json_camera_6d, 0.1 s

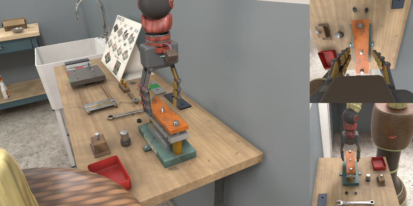R 21 3 741, 7 89 46, 91 -24 33, 76. Camera 483, -8 -89 -46
{"arm": {"position": [0.021, 0.003, 0.741], "rotation": [-0.400, -0.396, 0.827, 0.914, -0.240, 0.327], "gripper": 0.076}}

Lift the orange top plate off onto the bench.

{"arm": {"position": [0.021, 0.014, 0.747], "rotation": [-0.400, -0.395, 0.827, 0.913, -0.247, 0.324], "gripper": 0.076}}
